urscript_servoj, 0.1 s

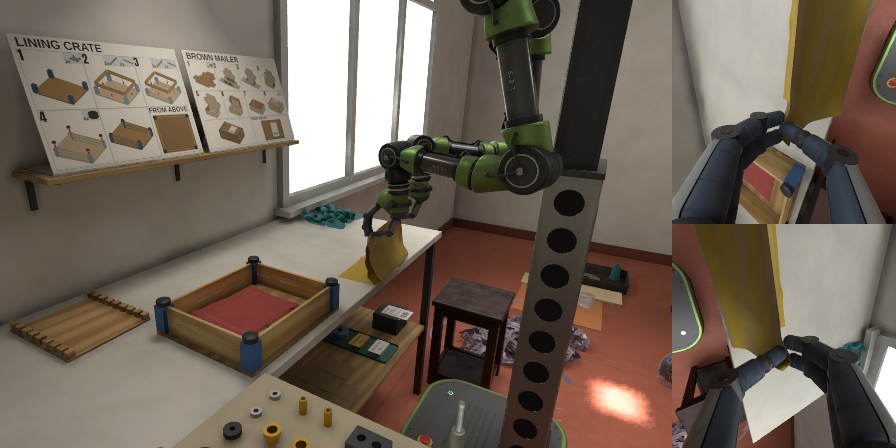R joints -41 -12 109 5 -103 38, 367 -22 154, 53 3 -85, 85 5 53, 0, tips 0 -6 143, 12 8 145, -12 9 146. L joints -12 -25 119 2 -101 16, 355 179 153, 53 3 -85, -84 -5 -53, 0, tips 0 5 143, 12 -7 146, -12 -7 145. Torso joints 789. Base. Camera -158 1223 553, 49 -81 -31, -85 -52 2
servoj([-0.7109, -0.2176, 1.9108, 0.0858, -1.8029, 0.6692]) # right
rq_move(255) # right
set_thumb([0.000, -0.006, 0.143]) # right
set_index([0.012, 0.008, 0.145]) # right
set_middle([-0.012, 0.009, 0.146]) # right
servoj([-0.2160, -0.4381, 2.0749, 0.0327, -1.7675, 0.2792]) # left
rq_move(255) # left
set_thumb([0.000, 0.005, 0.143]) # left
set_index([0.012, -0.007, 0.146]) # left
set_middle([-0.012, -0.007, 0.145]) # left
set_torso([0.789])
set_base([0.000, 0.000, 0.0000])

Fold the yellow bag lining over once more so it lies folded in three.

servoj([-0.8013, -0.2978, 1.9892, 0.0789, -1.7760, 0.7486]) # right
set_thumb([0.000, 0.003, 0.139]) # right
set_index([0.012, 0.001, 0.143]) # right
set_middle([-0.012, 0.001, 0.142]) # right
servoj([-0.2546, -0.5419, 2.1483, 0.0372, -1.7174, 0.3166]) # left
set_thumb([0.000, -0.004, 0.139]) # left
set_index([0.012, 0.001, 0.142]) # left
set_middle([-0.012, 0.001, 0.142]) # left
set_base([0.000, 0.000, 0.0004])
